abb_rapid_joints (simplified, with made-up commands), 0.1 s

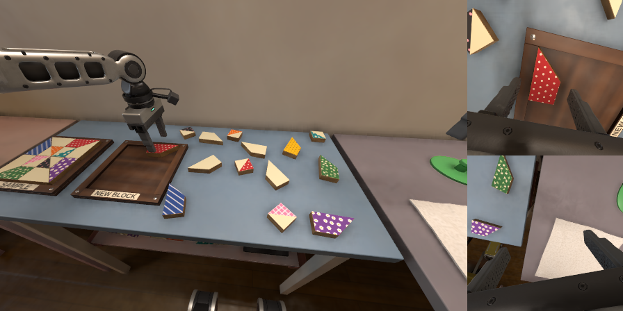R joints 125 68 -96 95 106 -115 4, 390 -380 223, 0 0 -100, 44 -90 0, 110. L joints 113 48 -118 87 106 -81 -56, 496 289 60, 1 0 -100, -100 0 -1, 70. Torso joints 329. Base. Head 6 42. Camera 123 8 358, 73 7 -67, 10 -100 0
T_ROB_R: MoveAbsJ [125.0,68.3,-96.1,95.1,106.2,-115.3,3.7], v10, fine, tool0;
T_ROB_R: g_MoveTo 110.0;
T_ROB_L: MoveAbsJ [113.2,48.4,-117.7,87.4,105.7,-80.8,-56.2], v10, fine, tool0;
T_ROB_L: g_MoveTo 70.3;
Set_torso [329.2];
Set_base [0.0,0.0,0.0];
Set_head [5.7,42.4];

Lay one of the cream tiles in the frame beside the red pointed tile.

T_ROB_R: MoveAbsJ [125.1,68.2,-96.1,95.0,106.2,-115.4,3.7], v10, fine, tool0;
T_ROB_L: MoveAbsJ [114.8,42.1,-117.8,86.6,108.9,-80.7,-53.1], v300, fine, tool0;
Set_base [-0.2,0.0,0.0];
